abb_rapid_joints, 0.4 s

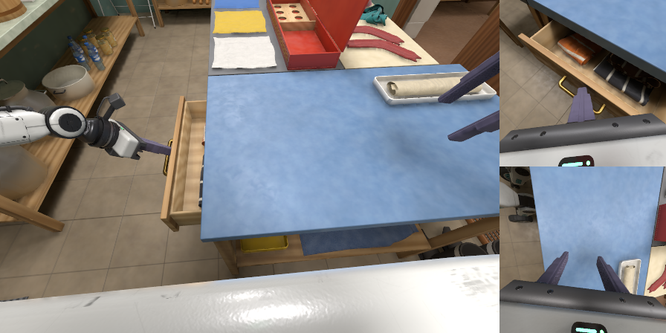R joints 112 87 -88 117 97 -97 -49, 393 -403 991, 25 5 -97, 95 -18 24, 71. L joints 93 52 -123 91 112 -27 -23, 556 214 752, 34 -47 -82, -72 -69 9, 0. Torso joints 291. Base. Head -5 56. Camera 140 -5 1248, 56 -5 -83, -9 -100 0
T_ROB_R: MoveAbsJ [111.7,87.1,-87.6,117.4,97.1,-96.9,-48.8], vmax, fine, tool0;
T_ROB_R: g_MoveTo 70.9;
T_ROB_L: MoveAbsJ [92.9,52.5,-122.7,91.2,112.1,-27.0,-22.7], vmax, fine, tool0;
T_ROB_L: g_MoveTo 0.0;
Set_torso [291.4];
Set_base [0.0,0.0,0.0];
Set_head [-5.0,56.0];

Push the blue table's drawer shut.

T_ROB_R: MoveAbsJ [111.6,87.1,-87.7,117.2,97.0,-96.7,-49.0], vmax, fine, tool0;
T_ROB_L: MoveAbsJ [93.1,48.2,-123.6,92.2,108.7,-24.5,-16.0], vmax, fine, tool0;
Set_torso [292.3];
